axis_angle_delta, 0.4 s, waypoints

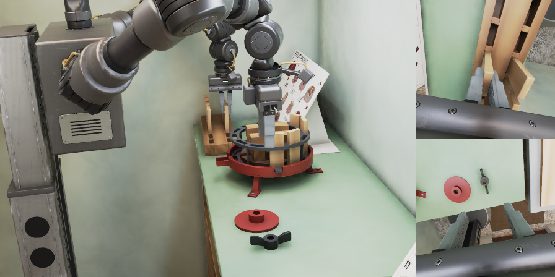R 430 -358 271, 0 0 -100, -8 -100 0, 60. L 484 373 115, 0 0 -100, -99 12 1, 11. Base. Camera 141 -1444 676, 14 93 -34, 98 -17 -6

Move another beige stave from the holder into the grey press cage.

right position: -0.1 0.0 0.0; rotation: 0.13 -0.97 -0.21 0.1
left position: 0.3 -0.8 11.4; rotation: -0.10 -0.32 0.94 1.0; gripper: 0.0
base: 0.0 0.0 0.0
